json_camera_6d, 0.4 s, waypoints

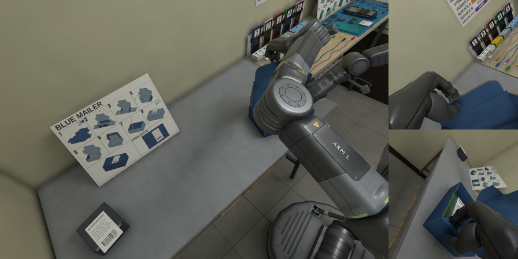R 491 -107 929, -8 48 87, -91 31 -26, 12, tips 15 31 124, 24 59 125, 6 57 126, -10 40 66, -21 39 60. L 323 -262 830, 6 47 88, 40 80 -46, 5, tips 15 -35 124, 24 -55 126, 6 -56 125, -10 -40 66, -21 -39 60. Base. Camera 1575, -14 -63 -76
{"right": {"position": [0.491, -0.107, 0.929], "rotation": [0.396, 0.821, -0.411, -0.914, 0.313, -0.257], "gripper": 0.012, "thumb": [0.015, 0.031, 0.124], "index": [0.024, 0.059, 0.125], "middle": [0.006, 0.057, 0.126], "ring": [-0.010, 0.040, 0.066], "little": [-0.021, 0.039, 0.060]}, "left": {"position": [0.323, -0.262, 0.830], "rotation": [0.916, -0.376, 0.139, 0.396, 0.796, -0.458], "gripper": 0.005, "thumb": [0.015, -0.035, 0.124], "index": [0.024, -0.055, 0.126], "middle": [0.006, -0.056, 0.125], "ring": [-0.010, -0.040, 0.066], "little": [-0.021, -0.039, 0.060]}, "base": [0.000, 0.000, 0.000]}

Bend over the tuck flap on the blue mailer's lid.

{"right": {"position": [0.495, -0.101, 0.929], "rotation": [0.360, 0.834, -0.417, -0.930, 0.285, -0.232], "gripper": 0.005, "thumb": [0.015, 0.037, 0.123], "index": [0.024, 0.054, 0.125], "middle": [0.006, 0.053, 0.124], "ring": [-0.010, 0.040, 0.065], "little": [-0.021, 0.039, 0.059]}, "left": {"position": [0.330, -0.257, 0.833], "rotation": [0.932, -0.345, 0.110, 0.362, 0.865, -0.349], "gripper": 0.000, "thumb": [0.016, -0.045, 0.121], "index": [0.022, -0.047, 0.124], "middle": [0.005, -0.049, 0.123], "ring": [-0.010, -0.040, 0.066], "little": [-0.021, -0.039, 0.060]}, "base": [0.000, 0.000, 0.000]}
